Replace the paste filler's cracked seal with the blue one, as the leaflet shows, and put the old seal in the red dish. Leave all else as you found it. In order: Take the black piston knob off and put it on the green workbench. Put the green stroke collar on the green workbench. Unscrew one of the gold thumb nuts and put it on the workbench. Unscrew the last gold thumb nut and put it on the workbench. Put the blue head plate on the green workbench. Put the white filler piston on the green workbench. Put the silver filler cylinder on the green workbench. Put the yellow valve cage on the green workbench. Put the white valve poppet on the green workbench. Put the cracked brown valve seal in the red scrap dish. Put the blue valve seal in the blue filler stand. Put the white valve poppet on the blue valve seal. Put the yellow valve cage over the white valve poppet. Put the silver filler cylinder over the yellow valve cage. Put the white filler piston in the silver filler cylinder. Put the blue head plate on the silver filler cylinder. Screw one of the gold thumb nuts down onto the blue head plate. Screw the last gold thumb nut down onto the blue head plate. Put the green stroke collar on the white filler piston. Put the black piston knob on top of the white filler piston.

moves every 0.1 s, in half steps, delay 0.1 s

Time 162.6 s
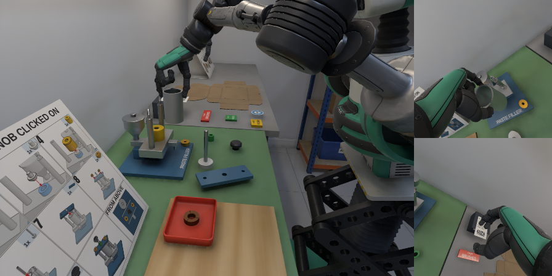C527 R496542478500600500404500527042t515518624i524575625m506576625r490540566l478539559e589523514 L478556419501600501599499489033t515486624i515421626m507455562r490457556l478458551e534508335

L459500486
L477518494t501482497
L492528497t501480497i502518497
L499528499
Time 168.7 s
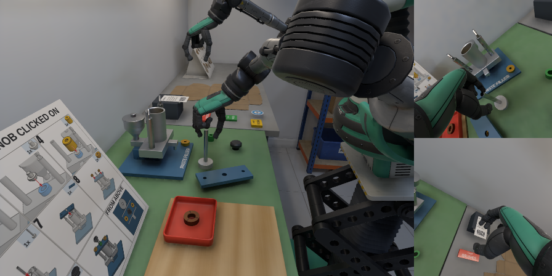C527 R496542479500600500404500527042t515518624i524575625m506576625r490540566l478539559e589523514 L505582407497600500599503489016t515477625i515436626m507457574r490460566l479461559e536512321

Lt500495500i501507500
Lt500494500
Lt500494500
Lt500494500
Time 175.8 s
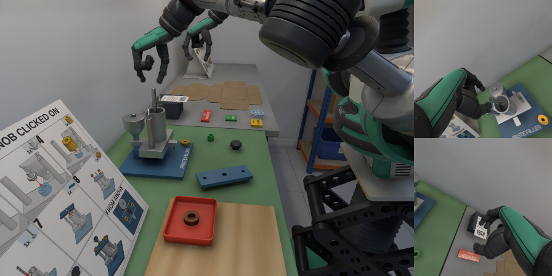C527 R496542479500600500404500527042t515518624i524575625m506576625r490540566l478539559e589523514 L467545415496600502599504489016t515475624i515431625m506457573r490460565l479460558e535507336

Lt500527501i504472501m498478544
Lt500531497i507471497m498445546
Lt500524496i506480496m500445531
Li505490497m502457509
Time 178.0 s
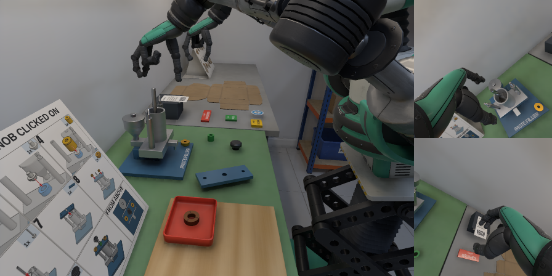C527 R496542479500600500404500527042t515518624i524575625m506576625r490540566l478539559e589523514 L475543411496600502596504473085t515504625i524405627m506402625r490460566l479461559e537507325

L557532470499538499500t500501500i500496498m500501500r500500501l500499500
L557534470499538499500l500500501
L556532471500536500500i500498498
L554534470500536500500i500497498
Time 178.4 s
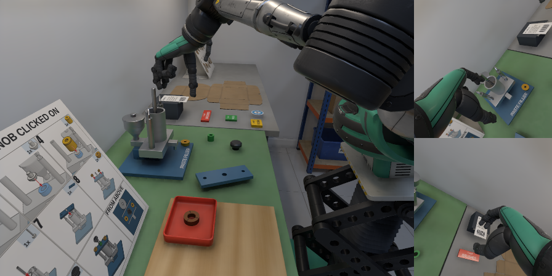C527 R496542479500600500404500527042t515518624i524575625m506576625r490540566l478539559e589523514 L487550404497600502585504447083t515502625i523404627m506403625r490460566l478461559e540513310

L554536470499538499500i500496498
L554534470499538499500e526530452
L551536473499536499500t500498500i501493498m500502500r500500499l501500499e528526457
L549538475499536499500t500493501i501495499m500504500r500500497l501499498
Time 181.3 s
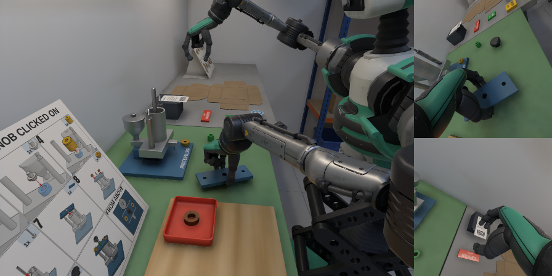C527 R496542478500600500404500527042t515518624i524575625m506576625r490540566l478539559e589523514 L518603388499600503530503405052t515487624i523420625m506419625r490460565l479461559e554539286

Lt502471494i499516498m500515497r500500497l501499497
Lr500500497
Ll500500498
L500492500t502473494i499514498m500514497r500500497l500500498
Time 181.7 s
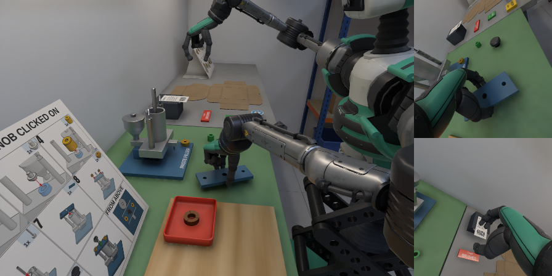C527 R496542478500600500404500527042t515518624i524575625m506576625r490540566l478539559e589523514 L518603388499600503530503405050t515486624i524421625m506420625r491460561l479460555e554539286

L500482500t502477495i499512498m499511497l500500498
L500474500t502481497i499510499m499509498r499499497l500499498
L503474500t501484498i499508499m499508498
L503482500t501485498i499507499m500507498l500499499
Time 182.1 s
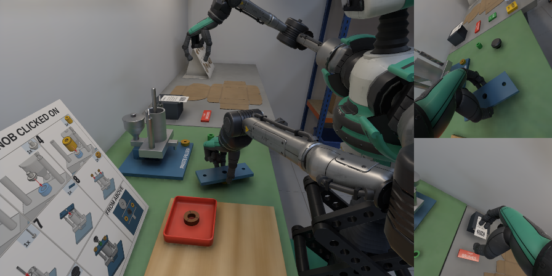C527 R496542478500600500404500527042t515518624i524575625m506576625r490540566l478539559e589523514 L518600388499600503530503405050t515486624i524421625m506421625r491460558l479460553e555539286

Lt501486498r500499499l500499499
Lt501483498i499508499
Lt501478497i499511499m500510498r500498499
L500494500t502472494i499514498m500513497
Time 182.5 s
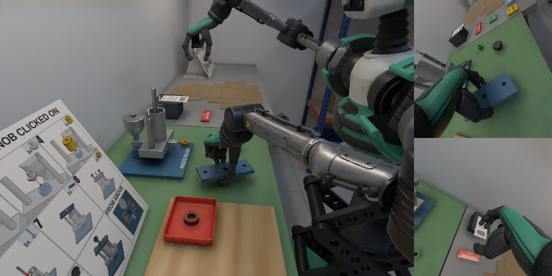C527 R496542478500600500404500527042t515518624i524575625m506576625r490540566l478539559e589523514 L518598388499600503530503405051t515487624i523421625m506421625r490458557l478459551e555538286

L500480500
L499462501t502472494m500514497
L491436505t502474495m499513497
L484416510500498500500t501476495i499513498m499512497e493472507
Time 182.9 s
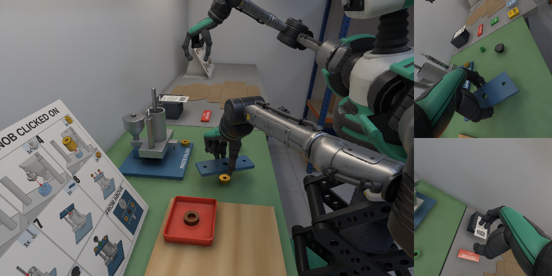C527 R496542478500600500404500527042t515518624i524575625m506576625r490540566l478539559e589523514 L517593388499600503530503405050t515486624i524421625m507421625r490458556l478459551e555537285

L477410514500492500500t501480497i499511499m499510498e487466512
L470416518500484500500t501483498i499509499m500509499e483466517
L464430521501474499500t501485498i499508499m500508499
L460440522501466499500t501486498m500507499
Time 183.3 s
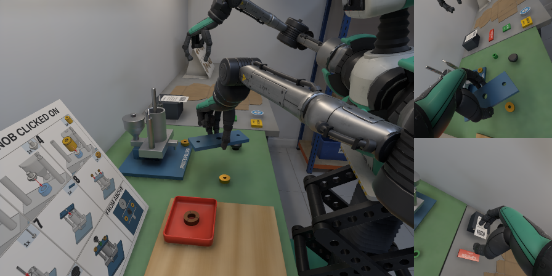C527 R496542479500600500404500527042t515518624i524575625m506576625r490540566l478539559e589523514 L512575391499600503538503408051t515487625i524421626m506421626r490458556l478459551e553531288

L459448523500464500500i500507499
L456452526500462500500t501483498i500509499m500508498
L450454529500462500500t501479497i499511499m500510498
L446456530500462500500t501476496i499512498m500511497e472458549
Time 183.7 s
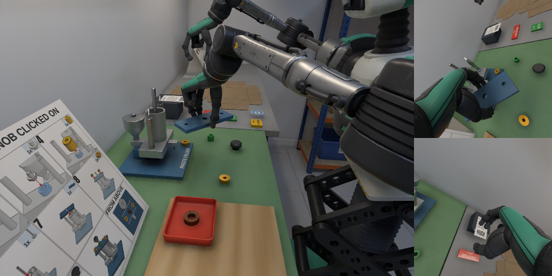C527 R496542478500600500404500527042t515518624i524575625m506576625r490540566l478539559e589523514 L502565396500600502562502422051t515487624i524421625m506421626r490458556l478459551e547525295

L444456531500462503500
L446456530500464503500t501477496i499511498
L446458530500464500500t501478497
L444458531500462500500
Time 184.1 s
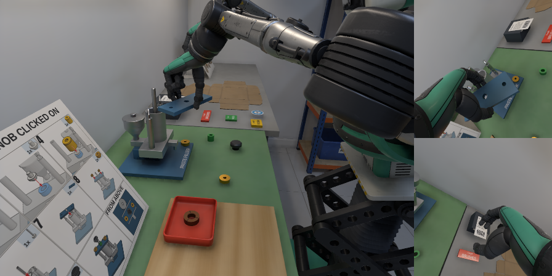C527 R496542479500600500404500527042t515518624i524575625m506576625r490540566l478539559e589523514 L490556403499600502581502442050t515487624i524421625m507421625r490458556l478459551e541517306

L444458531500462500500
L447456531500462500500e486466569
L447458531500462503500t502479497i499510499m500509498e490466573
L448460530500464503500e491472575
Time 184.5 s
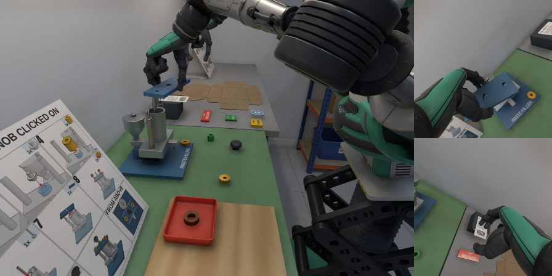C527 R496542478500600500404500527042t515518624i524575625m506576625r490540566l478539559e589523514 L476546411498600501595502470051t515487625i524421625m507421625r490458556l478459551e536508325

L457470522500470500500i499509499
L469482516500476500500m499509498
L479504509499484501500
L487516507t501479496i499510499
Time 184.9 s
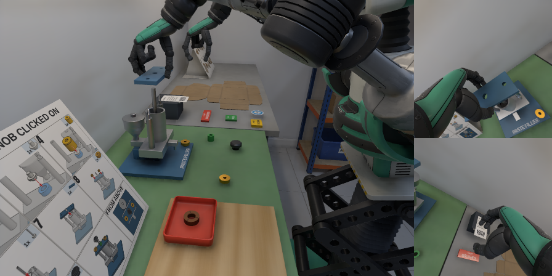C527 R496542479500600500404500527042t515518624i524575625m506576625r490540566l478539559e589523514 L469542415498600501599502488051t515487625i524421625m506421625r490458556l478459551e535506336

L494526503
L499526501
L500516500
Lt501478496i499511498m500510497
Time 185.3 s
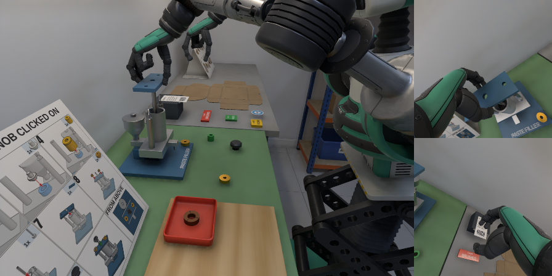C527 R496542478500600500404500527042t515518624i524575625m506576625r490540566l478539559e589523514 L468547415498600500599502489051t515487624i523421626m506421625r490458556l478459551e534508336

hold
hold
L501506499t501477496m500511498
L503514497t501475496i499512499
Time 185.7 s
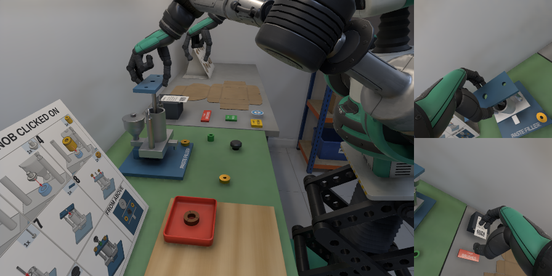C527 R496542479500600500404500527042t515518624i524575625m506576625r490540566l478539559e589523514 L468547415498600500599502489050t515487624i523421625m506421625r490458556l478459551e534508336

L501520499t501475495
L501520499m500512497
L501528501t501477496m500512497e499504499
L500536500t501478496i499512498m500511497e499506496
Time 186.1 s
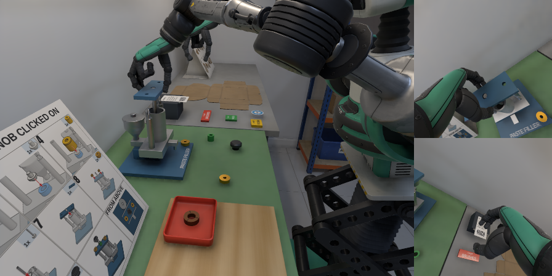C527 R496542479500600500404500527042t515518624i524575625m506576625r490540566l478539559e589523514 L468552415498600500599502489050t515486624i523421626m506421625r490458556l478459551e533510335

L501530501t501480497i499511499m500510498
L501520499t501481497i500510499
L501516499t501482497i500509499m500509498
L501516499t501483498
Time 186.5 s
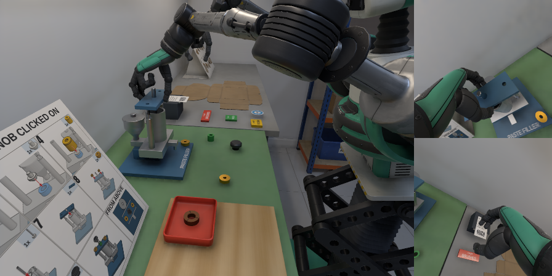C527 R496542479500600500404500527042t515518624i524575625m506576625r490540566l478539559e589523514 L468559415498600500599502489051t515486624i524421626m507421625r490458556l478459551e533511335

L501514501
L501514501499500501500i499509499
Lt501480497i499510499m499509498
Lt501478496i499511498m499510497
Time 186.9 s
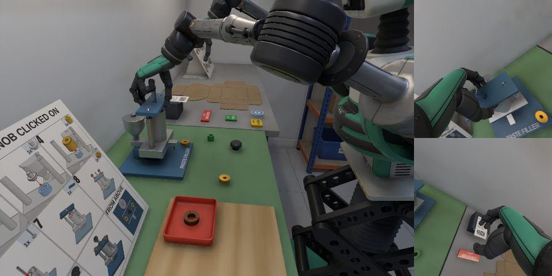C527 R496542479500600500404500527042t515518624i524575625m506576625r490540566l478539559e589523514 L468562415497600500599503489051t515487625i524421626m507421625r490458556l478459551e532513335

Lt501477496
Lm500511498
L501498499
L500500497t501476496
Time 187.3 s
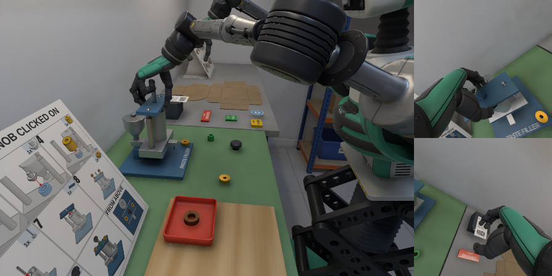C527 R496542479500600500404500527042t515518624i524575625m506576625r490540566l478539559e589523514 L468562415497600500599503489050t515487625i524421625m506421625r490458556l478459551e532513335

hold
L500504500t501478496
L500508500
L500510500
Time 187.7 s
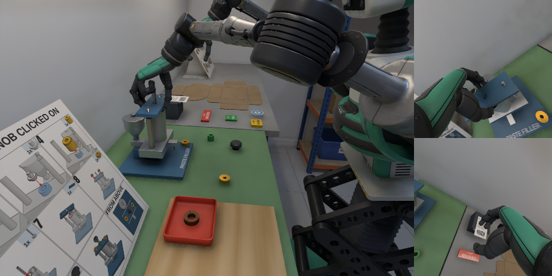C527 R496542479500600500404500527042t515518624i524575625m506576625r490540566l478539559e589523514 L468563415497600500599503489050t515487625i524421625m507421626r490458556l478459551e532513335

L501508499t501480497i499510499m499509498
L501508499
L500508500i499509499
Li499510499
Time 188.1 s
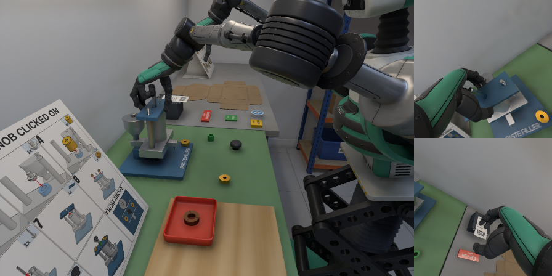C527 R496542479500600500404500527042t515518624i524575625m506576625r490540566l478539559e589523514 L468566415497600500599503489051t515487625i524421625m506421626r490458556l478459551e531514334

hold
Lt501479497m500510498
hold
Rt500497500i500503500m500503500 L501504499t501484498i499508499m500507498
Rt500491500i500509500m500509500 L501502499t500495500i500503500m500503500
Lt500501500i500499500m500499500
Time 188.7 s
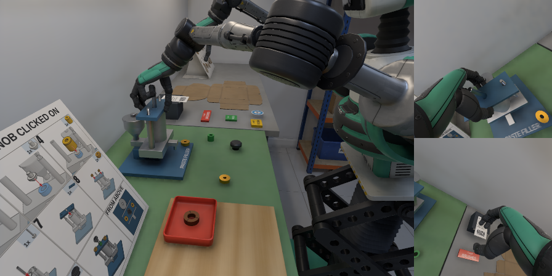C527 R496542479500600500404500527045t515517624i524577625m506577625r490540566l478539559e589523514 L468566415497600500599503489051t515487625i524421625m506421625r490458556l478459551e531514334

L500500500t500502500i500499500m500499500
L500498500t500502500i500498500m500498500
L501484501t500502500i500498500m500498500
L503464500t500505500i500495500m500495500r500501501l500501501
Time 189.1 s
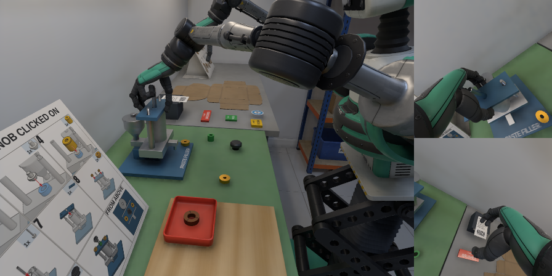C527 R496542479500600500404500527060t515510624i524584625m506584625r490540566l478539559e589523514 L468566415497600500599503489056t515489625i524419626m506419626r490458556l478459551e531514335

L507438496t500506500i500493500m500493500r500501504l500501504e513472499
L514420492l500501503e517466495
L527424485500502500500t500502500r500501507l501501506e519470482
L536442479500508500500e518480466
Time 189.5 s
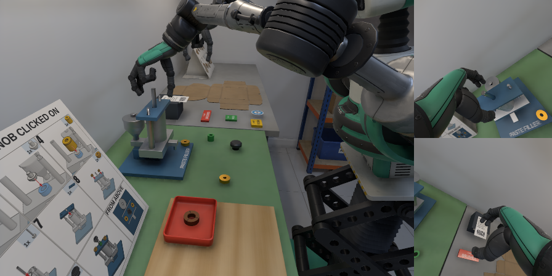C527 R496542479500600500404500527060t515510624i524584625m506584625r490540566l478539559e589523514 L471550413497600500599503488068t515495625i524412626m506412626r490459561l478460555e535508333

L537464478500522500500r500501505e514492456
L539484480500532500500r500500502l500500502e512504446
L540502478499536499500e512512444
L541510477500538497500r500500501
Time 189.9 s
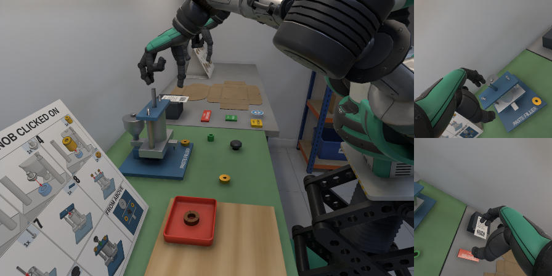C527 R496542478500600500404500527060t515510624i524584625m506584625r490540566l478539559e589523514 L478546409497600500596503472068t515495625i524412626m506412626r490460565l479460559e537507325

L546518475500538497500
R500500497 L550526471499536499500
R499508484500504500500 L554532470499536499500
R495518469500512500500 L556538469499538499500
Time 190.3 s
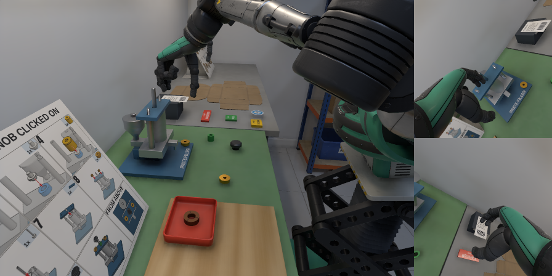C527 R496542478500600500404500527060t515510624i524584625m506584625r490540566l478539559e589523514 L488550404498600500584502446068t515495625i524412626m506412626r490460566l479460559e540512312

R490534446500522500500 L556540469499538499500
R486548425500528500500 L556540469500538497500e529528447
R483556411500532500500 L554542470500536497500e529528452
R485558406500534500500 L550542471499536499500
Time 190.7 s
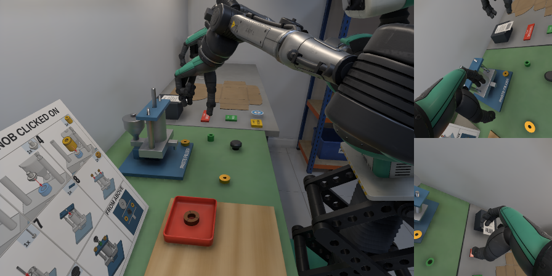C527 R494550465500600500410500543060t515509624i524584625m506584625r490540566l478539559e582523510 L501559397499600501566501425068t515495625i524412626m506412626r490460566l479460559e545520300

R485560406501536501500 L544548474499538499500
R483562408501536501500 L540550478499538499500
R483570413500536500500 L537554481499536499500
R486578422500536500500 L534562481500532497500
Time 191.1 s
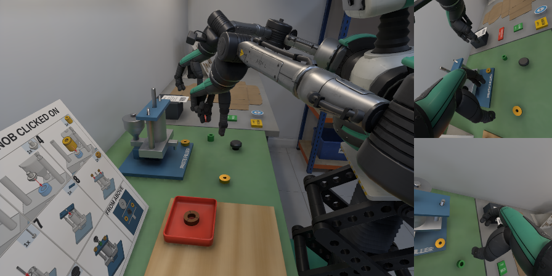C527 R490564445500600500424500565060t515509624i524584625m506584625r490540566l478539559e567523496 L510569392499600500542501409068t515495625i524412626m506412626r490460566l479460559e550527292

R490588435500528500500 L534578481500518497500
R493594449500518500500 L531592484500506500500
R494596467 L524596488e514524486
R496592482 L516592493
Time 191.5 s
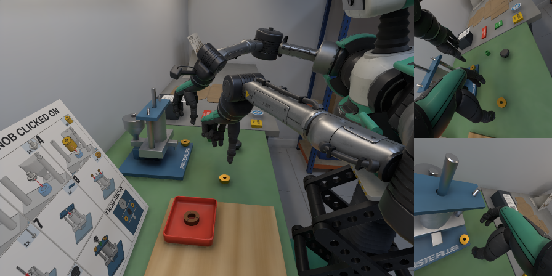C527 R488583432501600500438500578060t515509624i524584625m506584625r490540566l478539559e557530481 L517587388500600500531500405068t515495625i524412626m506412626r490460566l479460559e554534287

R500572492 L507570499
R500546497 L503544500
R500522500 L501520499
L501506499
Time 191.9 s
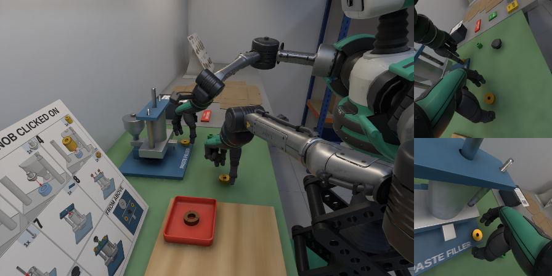C527 R488597431500600500437500578060t515509624i524584625m506584625r490540566l478539559e555538479 L518601387500600500532500405068t515495625i524412626m506412626r490460566l479460559e554538286

R501500501
hold
hold
hold
R500508500t500507500i500494500m500495500
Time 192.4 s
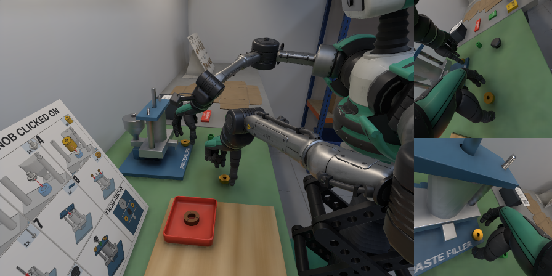C527 R488597431500600500437500578060t515509624i524584625m506584625r490540566l478539559e555538479 L518601387500600501532501405068t515495625i524412626m506412626r490460566l479460559e554538286

R501518501t500513500i500488500m500489500
R501522501t500513500i500488500m500488500
R500520503t500511500i500488500m500488500
Rt500503500i500496500m500496500
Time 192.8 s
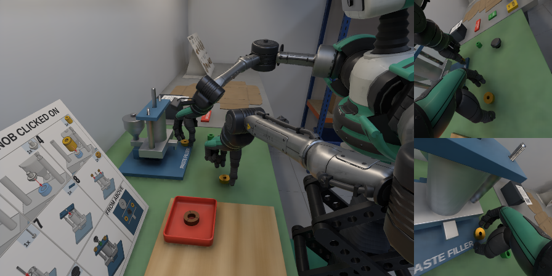C527 R488601431500600500437500578037t515521624i524573625m506574625r490540566l478539559e555539479 L518601387500600501532501405068t515495625i524412626m506412626r490460566l479460559e554538286

R500504500t500504499i499497499m500498499r500500499
Rt500499500i500498500m500498500r501500500
Rt500503500i500496500m500496500
Ri500497501
Rt500504500m500497500r499500500
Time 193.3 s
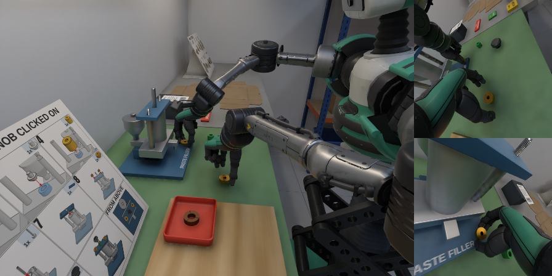C527 R488602431500600500437500578027t515525624i524567625m506568625r491540566l479539559e555540479 L518601387500600501532501405068t515495625i524412626m506412626r490460566l479460559e554538286

Rt500506499i499497499m500498499r499500499
Rt501514496i499493498m500494498r499500497l501500498
Rt502520494i499490497m500491497r500500497
R501498501r500500497l501501497
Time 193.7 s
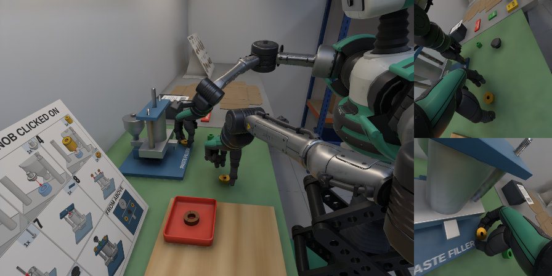C527 R488602431500600500437500578023t515528624i523566625m506566625r490540564l479539558e555540479 L518601387500600501532501405068t515495625i524412626m506412626r490460566l479460559e554538286

R501490501t502519495i499489497m499490497r500500497
R500480500t502519494l501500497
R500474500r500500497l500500498
R501474499t502518494i498490497l500500498
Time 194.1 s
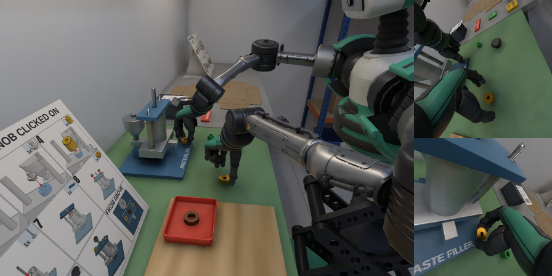C527 R488600431500600500437500578022t515528624i524565625m506565625r490540561l479539555e555539479 L518601387500600501532501405068t515495625i524412626m506412626r490460566l479460559e554538286

R501484499t502517495i498491497m500492497r500501497l500500498
R500494500t501515496i498491498l500501498
Rm500493497r500501498l500501498
Ri499492498r500501498
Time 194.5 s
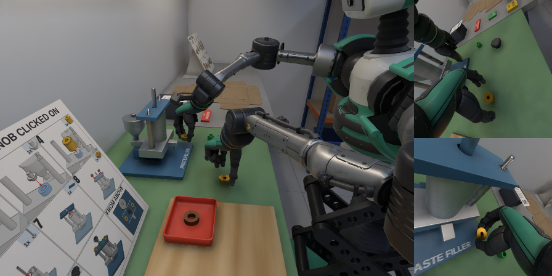C527 R488597431500600500437500578023t515528624i523565625m506565625r490541558l478540553e555538479 L518601387500600501532501405068t515495625i524412626m506412626r490460566l479460559e554538286

R500496500t501513497i499493498m500494498l500501499
R500484500t501512497m500495498r500501499l500501499
R501468499t501511497i499494498r500501499
R501442499i499495498m500496498
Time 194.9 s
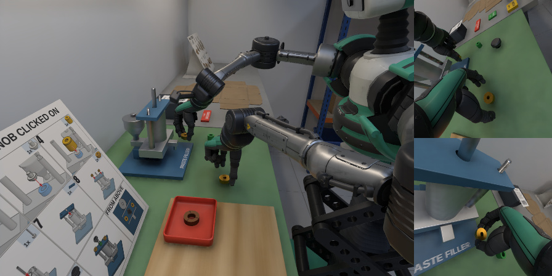C527 R488595431500600500437500578023t515527624i523565625m506565625r490542557l478541551e555537479 L518601387500600501532501405068t515495625i524412626m506412626r490460566l479460559e554538286

R500418500500502500500r499501499
R500404500t501514496i499493498m500494498
R501398499500500500500t502519494i499490497m500491497
R493396498t502520494
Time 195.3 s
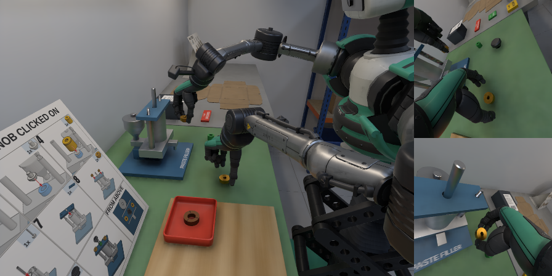C527 R488577431500600500438500578023t515528624i523566625m506566625r490543556l478542551e556530479 L518601387500600501532501405068t515495625i524412626m506412626r490460566l479460559e554538286

R486402497500498500500i499489497m500490496
R477422494500486500500
R470444492500474500500
R463456494500468500500
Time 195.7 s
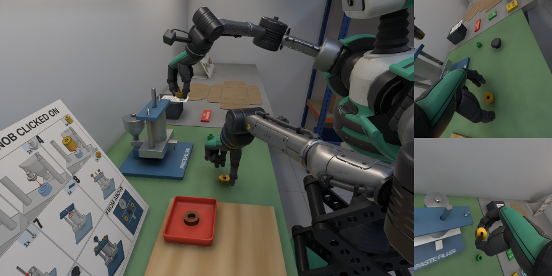C527 R484559430500600500432500574022t515528624i524565625m507565625r489543556l478542551e557521476 L518601387500600501532501405068t515495625i524412626m506412626r490460566l479460559e554538286

R461464494500466500500
R456466492501464501500
R455470491500466503500
R465480492499470501500t502518495i498490498m499491497
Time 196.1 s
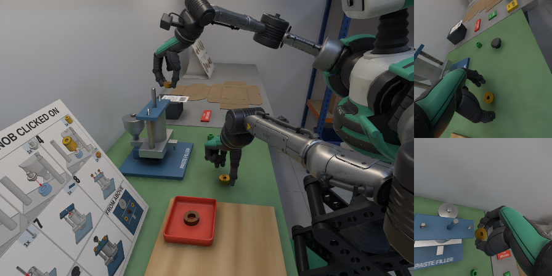C527 R475551429501600501416500554022t515528624i524565625m507565625r489543556l478542551e557519474 L518601387500600501532501405068t515495625i524412626m506412626r490460566l479460559e554538286

R476494495499478501500
R483510497500486503500
R489520497t502516495i499492497m500493497
R493526498t501513497i499493498m500494498
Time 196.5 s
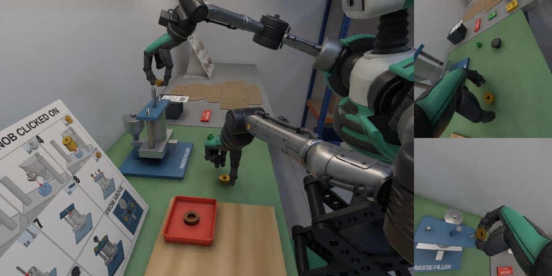C527 R470552427500600500409500542022t515528624i524565626m506565625r489543556l478542551e556520472 L518601387500600501532501405068t515495625i524412626m506412626r490460566l479460559e554538286

R497528500500500500500t501510498i499495499m500496499
R500518500i499495499
hold
Rt501508498i500495498
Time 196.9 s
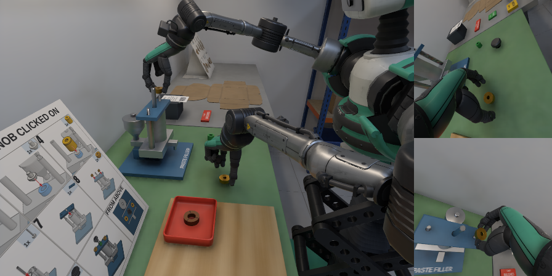C527 R469556427500600500409500542023t515527624i524566626m506566625r489543556l478542551e556522473 L518601387500600501532501405068t515495625i524412626m506412626r490460566l479460559e554538286

Rt501506499i500496499m500497499
R501500501t501504499i500497499m500498499r500500501l501500501
R501506501t501506499m500497499r500500502l501499502
R503512503t501507498i499496499
